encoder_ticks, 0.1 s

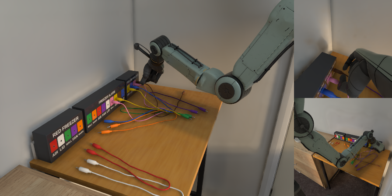R joints 14 21 91 -19 -82 76, 702 -200 45, 40 20 -90, 12 -98 -16, 6, tips 20 38 128, 24 76 131, 8 52 83, -14 49 74. Torso joints 620. Camera 131 798 494, 44 -80 -41, -88 -48 0
2209,2292,3078,1830,1119,2918,6,20,38,128,24,76,131,8,52,83,-14,49,74,620

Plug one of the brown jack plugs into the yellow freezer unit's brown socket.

2194,2227,3126,1773,1210,2973,6,22,38,128,24,75,131,8,53,89,-14,48,79,620
